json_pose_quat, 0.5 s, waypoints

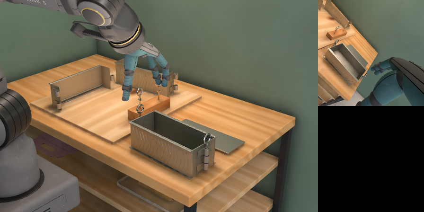R 232 -251 254, 0 0 -100, 100 0 0, 81, tips 13 -10 103, 18 89 104, 3 90 105. Base. Camera -359 -805 600, 68 59 -43, 66 -75 0
{"arm": {"position": [0.232, -0.251, 0.254], "rotation": [0.002, 0.707, 0.708, 0.000], "gripper": 0.081, "thumb": [0.013, -0.010, 0.103], "index": [0.018, 0.089, 0.104], "middle": [0.003, 0.090, 0.105]}, "base": [0.000, 0.000, 0.000]}

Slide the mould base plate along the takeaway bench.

{"arm": {"position": [0.408, -0.219, 0.173], "rotation": [0.008, 0.709, 0.705, 0.008]}}
